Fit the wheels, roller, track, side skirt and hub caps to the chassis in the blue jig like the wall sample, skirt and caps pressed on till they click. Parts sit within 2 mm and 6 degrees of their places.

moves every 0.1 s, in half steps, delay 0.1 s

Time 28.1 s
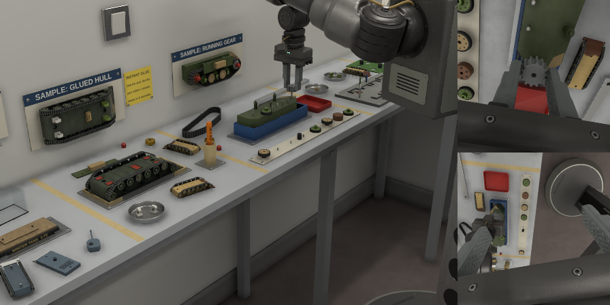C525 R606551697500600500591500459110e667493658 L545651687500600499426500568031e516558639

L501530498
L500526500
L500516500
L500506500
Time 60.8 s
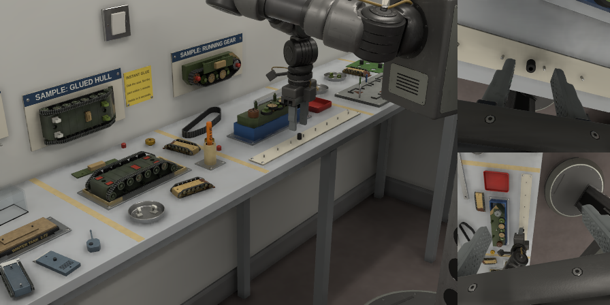C525 R606551697500600500591500459110e667493658 L546666645500600500565500576044e499566622

hold
hold
L500500500500500500482
hold
hold
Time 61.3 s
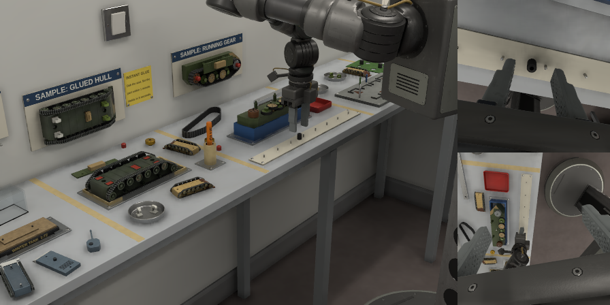C525 R606551697500600500591500459110e667493658 L546666645500600500568500574042e499566622

hold
L500506500
L501518498
L500528497
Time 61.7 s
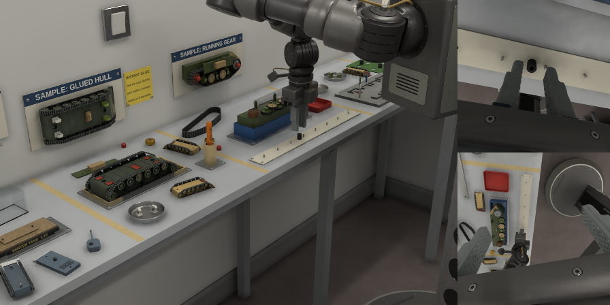C525 R606551697500600500591500459110e667493658 L546667645500600500568500574026e499568622

L500530497
L501522498
hold
hold
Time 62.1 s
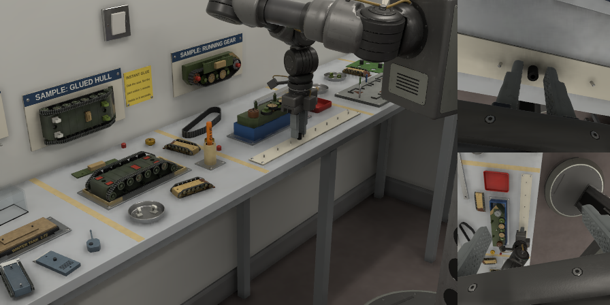C525 R606551697500600500591500459110e667493658 L546672644500600500568500574026e499571623

hold
hold
L500504500500500500482
hold
hold
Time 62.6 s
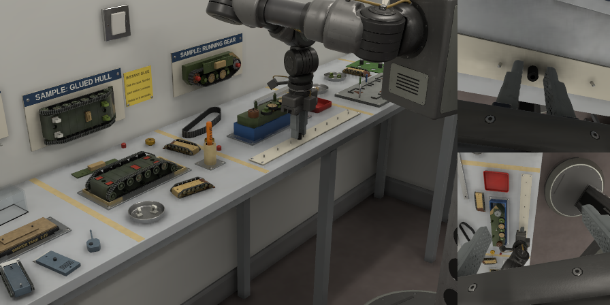C525 R606551697500600500591500460110e667493658 L546672644500600501568500574026e499571623

hold
hold
hold
L498494496497500500496e505486503
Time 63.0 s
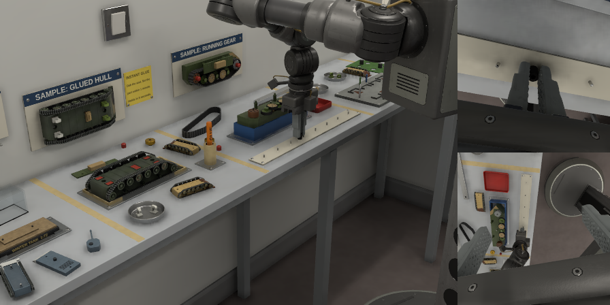C525 R606551697500600500591500459110e667493658 L547672645500600501568499574012e498571623

Re501498498 L498474499
L495452511
L482436529
L469432547
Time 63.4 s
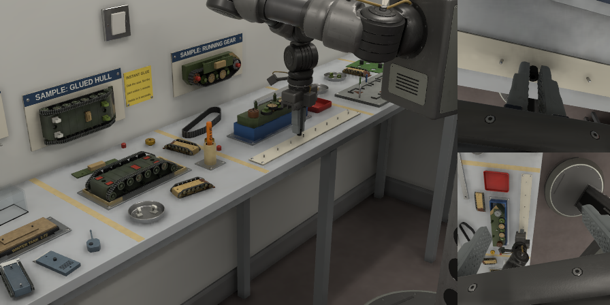C525 R606551697500600500591500459110e667492657 L546667645500600500568500574012e499566622

L457432563
L449436574
L445442581
L447456578e514472508
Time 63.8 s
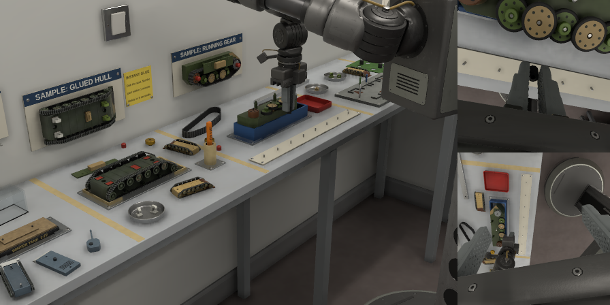C525 R606551697500600500591500460110e667492658 L537652658500600499568500574012e500555619

L453472569e517482517
L464492553
L478514534
L490522515
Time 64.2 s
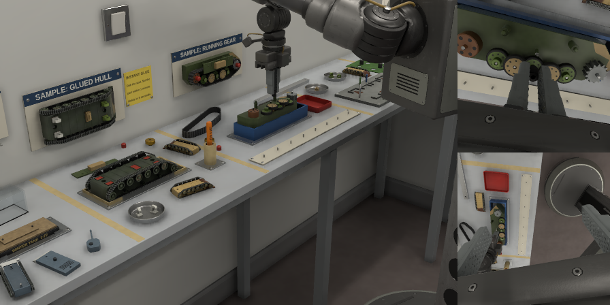C525 R606551697500600500591500459110e667492658 L528648671500600499568500574012e502554622

L497514505
hold
hold
L501500498
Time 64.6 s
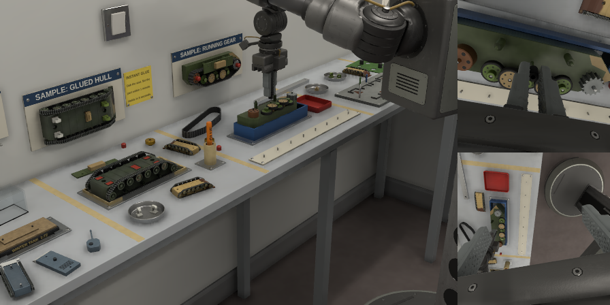C525 R606551697500600500591500459110e667492658 L527650672500600500568500574012e502555623

hold
L501504498
L501510498
L501514498
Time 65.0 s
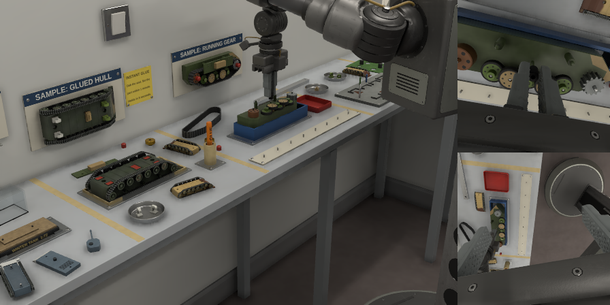C525 R606551697500600500591500459110e667492658 L528651672500600500568500574012e502555623

L500518500
L500524500
L500528500
L500520500
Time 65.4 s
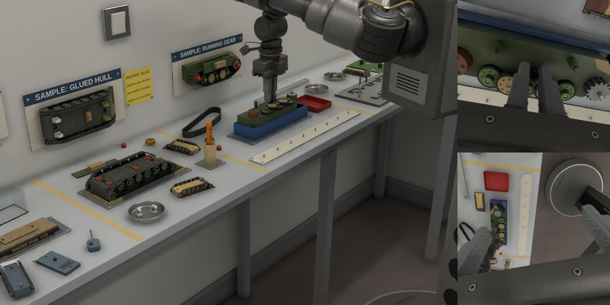C525 R606551697500600500591500459110e667492658 L528655672500600500568500574012e502558624

hold
hold
L501500498500500500510
hold
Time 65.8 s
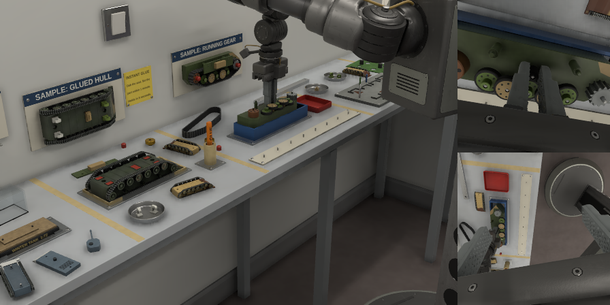C525 R606551697500600500591500459110e667492658 L528657672500600500568500574012e502560624

hold
L500500500
L500496500
L500480500500506500500
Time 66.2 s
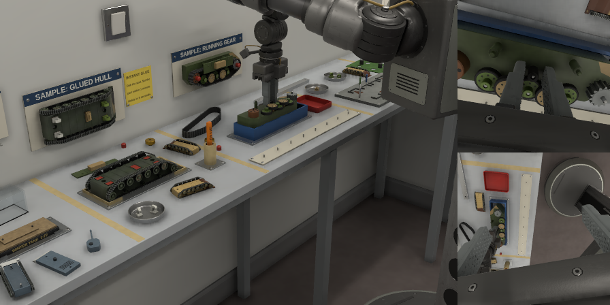C525 R606551697500600500591500459110e667492658 L528657672500600500568500574022e502560624

L496464499500512500500
L479462495500526500500
L461474489500540500500
L443490484500552500500e484482467
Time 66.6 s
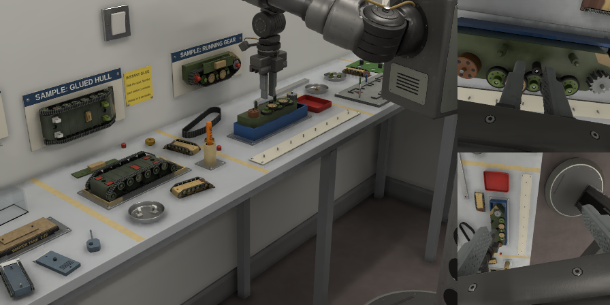C525 R606551697500600500591500459110e667492658 L524650671500600500579500561022e501555620

L430500482500560500500
L424506480500562500500e476504461
L424508480500562500500e473516459
L424512480500562500500e475520463
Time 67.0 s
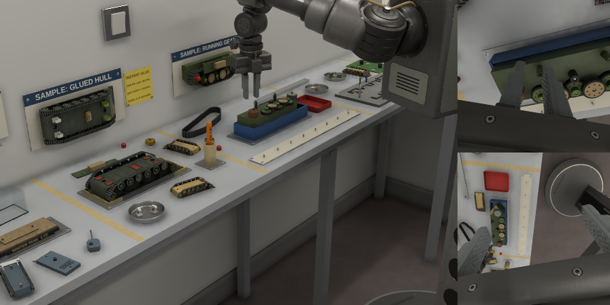C525 R606551697500600500591500459110e667492658 L511651667500600500596500529022e498554615

L425518481500564500500e476528465
L428526480500564500500
L431534483502564501500e482532477
L431538483502564501500e484536481
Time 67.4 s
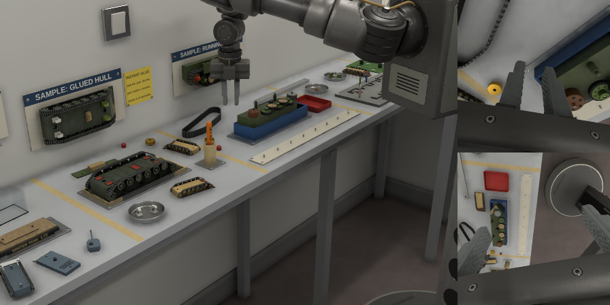C525 R606551697500600500591500460110e667492658 L495656663500600500598500481022e492561607

L434538482502562501500e486538482
L432538481500562500500e489534487
L434536482500562500500e491530491
L444530485500554500500e493526493
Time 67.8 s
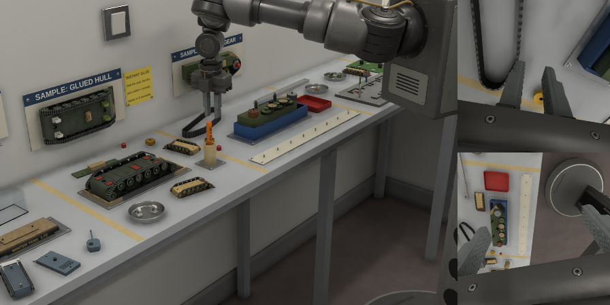C525 R606551697500600500591500460110e667492658 L481663660501600500581499442022e490568605

L459524488500542503500e495524494
L477514494500524503500
hold
hold
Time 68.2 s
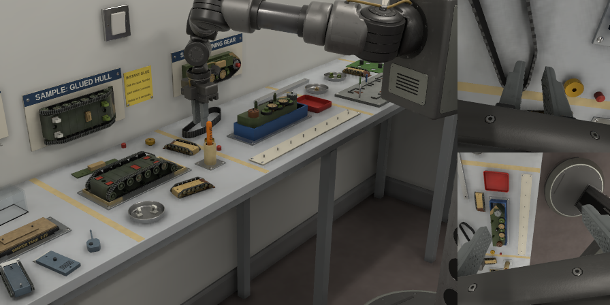C525 R606551697500600500591500459110e667493658 L476667658500600500568500427022e489571604

hold
hold
L500512500
L498524499
L498530496
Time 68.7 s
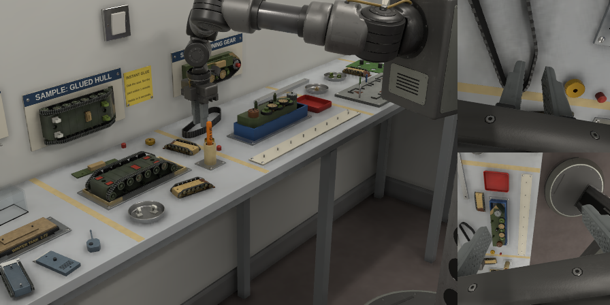C525 R606551697500600500591500459110e667493657 L476669658500600500569500427022e489572604

L498526499
hold
L502506501
hold
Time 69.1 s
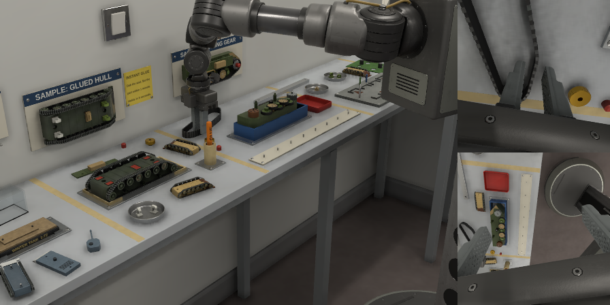C525 R606551697500600500591500459110e667493657 L475673658500600500569500427022e489574605

hold
hold
L500498500501500498478
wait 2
L501500498
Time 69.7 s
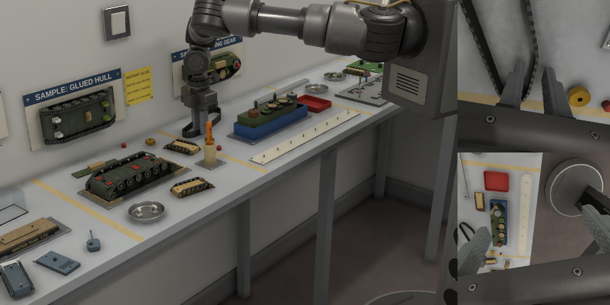C525 R606551697500600500591500459110e667493657 L475672658500600501569500427022e489574604

hold
hold
L500490500
L500470500499502502500
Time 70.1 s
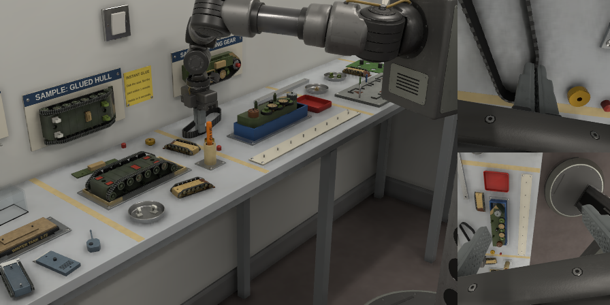C525 R606551697500600500591500459110e667493657 L476672657500600501569500427002e489574604

L514448500500506500500
L540434496498512499500
L566430491498516499500
L585430487500518500500
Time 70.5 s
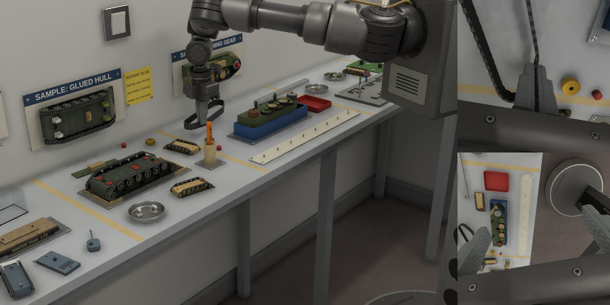C525 R606551697500600500591500459110e667493657 L478664657500600500566500425002e489569602

L594436486500518500500
L595442487498518499500
L599454485498518499500
L606470485498518499500
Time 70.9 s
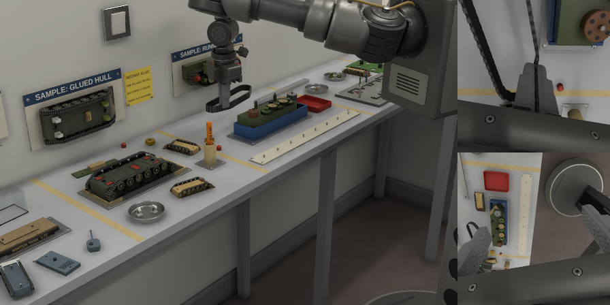C525 R606551697500600500591500459110e667493657 L496651655500600500556500417002e489561598

L608482484498518499500
L601488486500516497500e513480524
L581500489501514498500
L551518494501510498500
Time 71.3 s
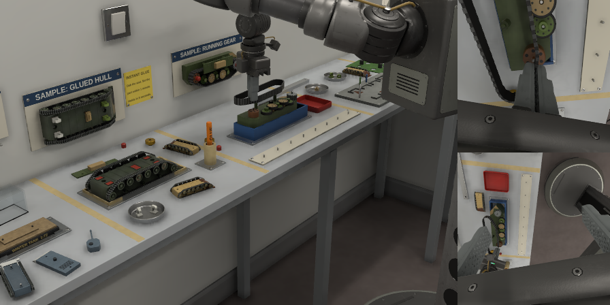C525 R606551697500600500591500459110e667492658 L518646652500600500544500410002e491556602

L524526497498506499500
hold
hold
hold
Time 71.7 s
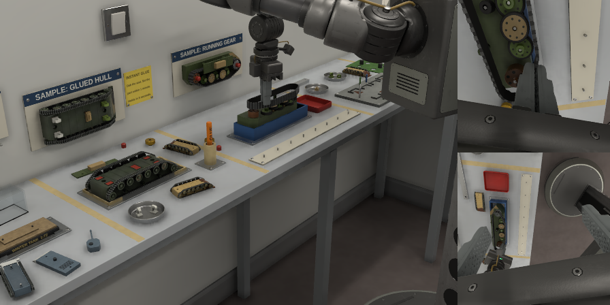C525 R606551697500600500591500459110e667492658 L523650651500600500541499409002e492558604

hold
hold
L498506499
L497510500
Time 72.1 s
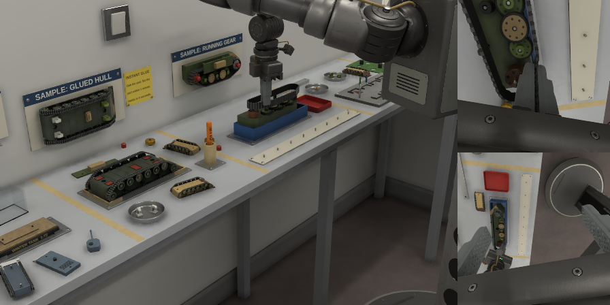C525 R606551697500600500591500459110e667492658 L523650651500600500541500409002e492558604

L497514500
L500518500
L500524500502502501500
L500528500
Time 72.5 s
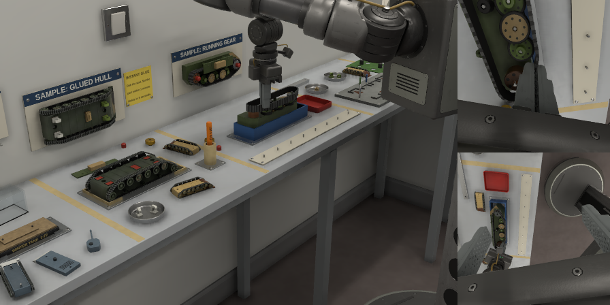C525 R606551697500600500591500459110e667492658 L523652651500600500541499409002e491560605

L500520500
hold
hold
hold
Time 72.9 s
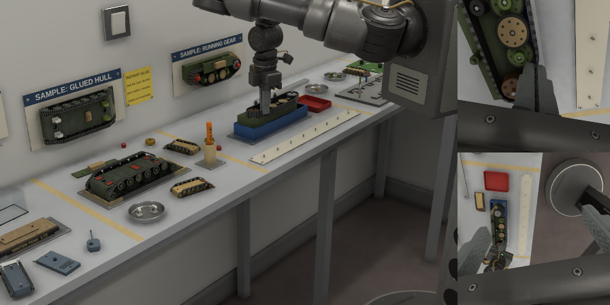C525 R606551697500600500591500459110e667492658 L523656651500600500540500408002e491563605

L501500498500500500510
L500500500500500500507
hold
hold
L502490501
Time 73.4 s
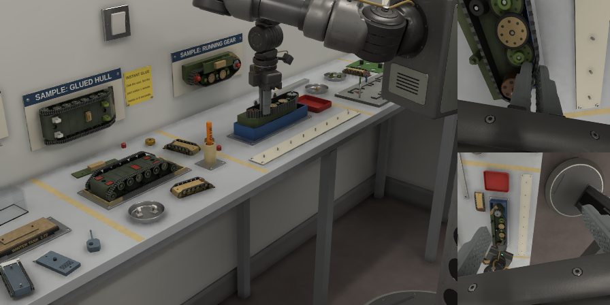C525 R606551697500600500591500459110e667492658 L522656651500600500540500408007e491563605

L502474501
L500462500
L500460497
L501470498
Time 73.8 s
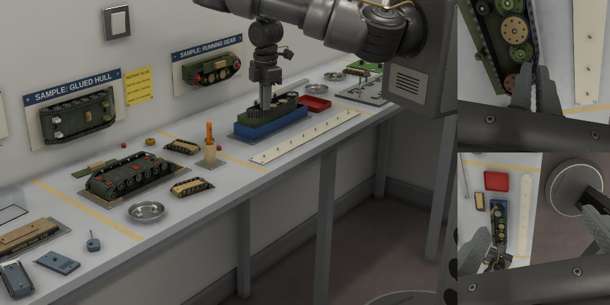C525 R606551697500600500591500459110e667492658 L523652651500600500540500408007e491560604

L500484500
hold
hold
hold
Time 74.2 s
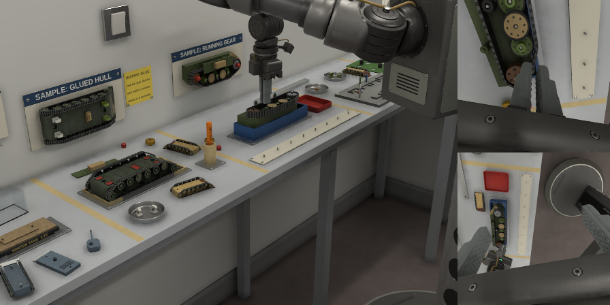C525 R606551697500600500591500459110e667492658 L523648651500600500540500408007e491558603

B501500501
B507500511
B518500529
R495502504 L497502500 B530501546
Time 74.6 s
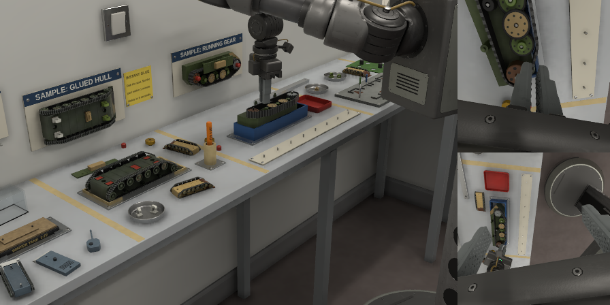C525 R604551697499600501592501461110e663492661 L521648650500600500542501409007e489558601

R488504506 B536502555
B537502556
B530501546
B519501528
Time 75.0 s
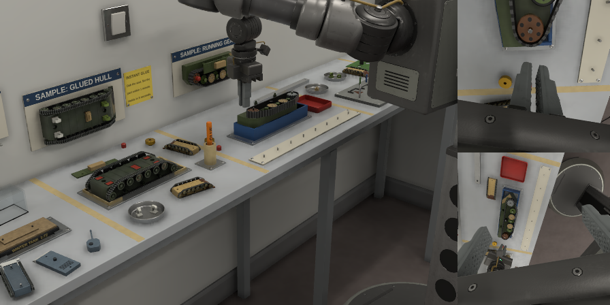C525 R580552702500600500597500475110e647492673 L505648644500600500554500416007e483558591

hold
L508494499
hold
R502500501
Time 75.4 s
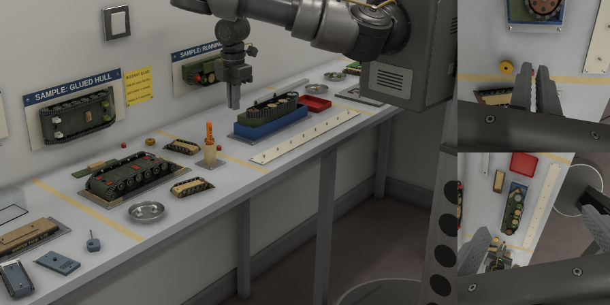C525 R573551702500600500598500480110e641492677 L501648640500600500558500419007e480558588

hold
hold
hold
hold
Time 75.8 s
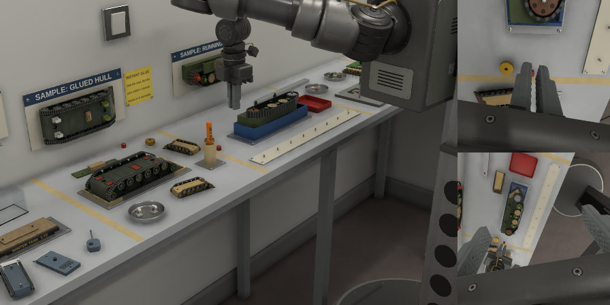C525 R572551703500600500598500479110e641492677 L500648641500600500558500419007e480558588

hold
hold
hold
L481504492502490497540
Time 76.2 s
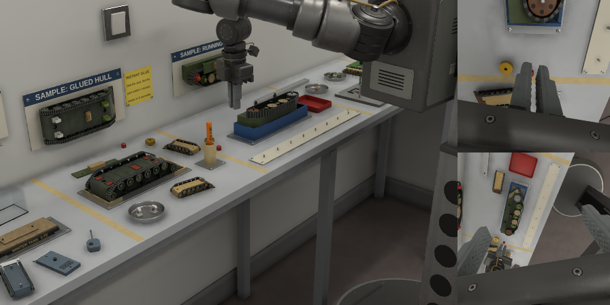C525 R573551703500600500598500479110e641492677 L501648641500600500558500419007e480558588

L460506481505478493540
L433512469509462491540
L416514462510454490540
L403518457513446489532
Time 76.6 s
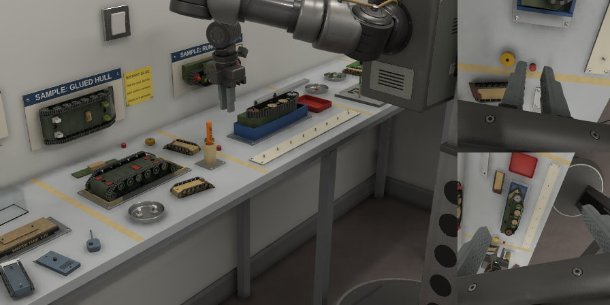C525 R573551703500600500598500479110e641492677 L492650637504600504572500431033e478562575

L400516458514446490500
L400516458515444493500
L401516459516446494500e508524424
L398516457515446496500
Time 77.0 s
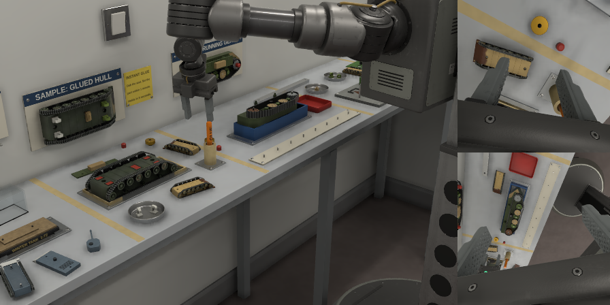C525 R573551703500600500598500479110e641492677 L472653628507598516593500462058e479569558

L395516457517446497500
L395516457517444500500
L394516459517444500500
L394516459518444503500
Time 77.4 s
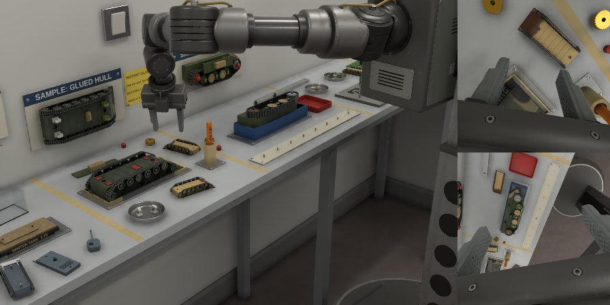C525 R573551703500600500598500479110e641492677 L454656621502596527600500494058e480573550

L394516459517446504500
L397520458515446506500
L395526457515446506500
L399530459516446509500
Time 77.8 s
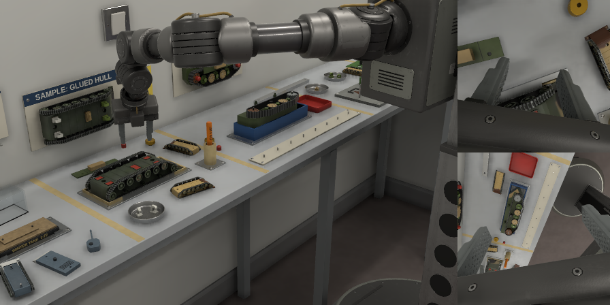C525 R573551703500600500598500479110e641492677 L432660612488592536595500532058e482577544

L405530461515450510500
L423526470511458508500
L446518479507470507500e497506508
L473508493504484505500e495500507
